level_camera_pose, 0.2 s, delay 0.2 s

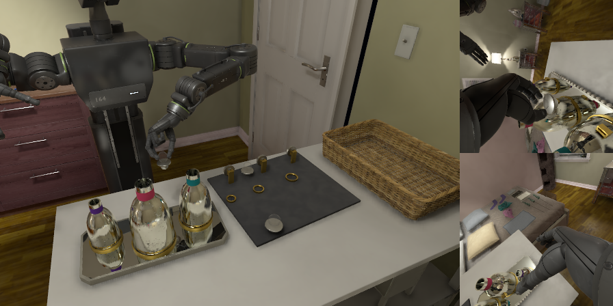R -474 297 605, 77 61 -20, -50 37 -79, 81, tips 13 -10 103, 18 89 104, 3 90 105, -11 90 102, -24 88 86. L -189 465 704, 10 82 -57, 99 -1 16, 19, tips 13 -24 104, 20 -56 105, 5 -55 105, -8 -35 47, -18 -35 43. Base. Camera 673, 0 55 84, 100 0 0
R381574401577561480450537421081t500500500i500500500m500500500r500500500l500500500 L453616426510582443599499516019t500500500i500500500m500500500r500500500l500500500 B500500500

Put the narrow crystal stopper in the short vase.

L431614407509581442599500516004t502486496i499507498m500508497l501501501
